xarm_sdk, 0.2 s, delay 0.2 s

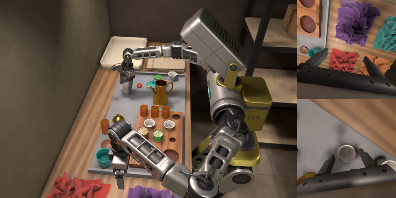R 549 -398 73, 10 11 -99, 71 -71 0, 74. L 420 340 252, 0 0 -100, 0 100 0, 110. Base. Camera 274 881 1063, 8 -76 -65, -99 -10 0
right.set_servo_cartesian([549.4, -397.8, 72.7, -179.9, -8.6, 45.1])
right.set_gripper_position(574)
left.set_servo_cartesian([419.6, 340.0, 252.0, -180.0, 0.0, -179.9])
left.set_gripper_position(850)
base.move(0.0, 0.0, 0.0)

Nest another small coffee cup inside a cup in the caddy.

right.set_servo_cartesian([549.6, -398.2, 58.9, -179.9, -8.7, 45.1])
left.set_servo_cartesian([419.9, 340.1, 252.1, -180.0, 0.0, -179.9])
base.move(-0.3, 0.0, 0.0)
